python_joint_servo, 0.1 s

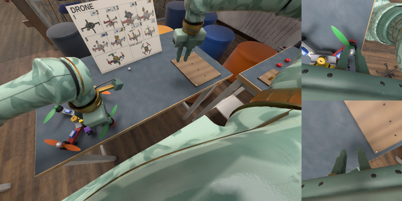R joints 135 69 -125 114 131 -100 93, 438 -356 121, 0 0 -100, -36 -93 0, 26. L joints 86 21 -78 127 131 -130 -122, 336 48 83, 0 0 -100, -100 6 0, 17. Torso joints 278. Base. Head -29 60. Camera 149 -32 435, 44 -24 -87, -48 -88 0
right.servo_j([2.348, 1.199, -2.181, 1.995, 2.283, -1.745, 1.627])
right.gripper.move(0.026)
left.servo_j([1.498, 0.367, -1.360, 2.220, 2.285, -2.275, -2.137])
left.gripper.move(0.017)
torso.move(0.278)
base.move(0.000, 0.000, 0.000)
head.move(-0.498, 1.050)

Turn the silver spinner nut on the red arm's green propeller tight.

right.servo_j([2.344, 1.197, -2.181, 1.993, 2.280, -1.741, 1.625])
left.servo_j([1.460, 0.359, -1.331, 2.217, 2.303, -2.334, -2.254])
left.gripper.move(0.011)
head.move(-0.496, 1.049)
